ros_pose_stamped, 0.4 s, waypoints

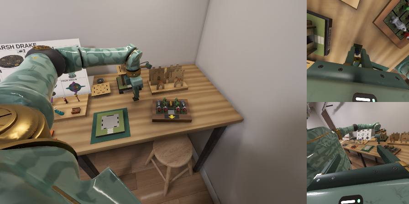R 352 -135 1198, -18 98 -7, 98 17 -12, 110. L 479 478 917, 1 0 -100, -43 -90 0, 20. Base. Head 41 44. Camera 126 54 1383, 54 47 -69, 66 -76 0
right_pose: {position: {x: 0.3522, y: -0.1348, z: 1.1978}, orientation: {x: -0.500, y: -0.534, z: -0.405, w: 0.548}}
right_gripper: {position: 0.1100}
left_pose: {position: {x: 0.4793, y: 0.4785, z: 0.9170}, orientation: {x: -0.975, y: 0.220, z: -0.003, w: 0.001}}
left_gripper: {position: 0.0196}
base: {forward: 0.0000, left: 0.0000, turn_left: 0.000}
head: {pan: 0.715, tilt: 0.767}

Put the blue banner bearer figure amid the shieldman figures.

right_pose: {position: {x: 0.3523, y: -0.1349, z: 1.1977}, orientation: {x: -0.500, y: -0.534, z: -0.406, w: 0.548}}
left_pose: {position: {x: 0.4997, y: 0.4108, z: 0.9642}, orientation: {x: -1.000, y: 0.014, z: -0.001, w: -0.001}}
left_gripper: {position: 0.0172}
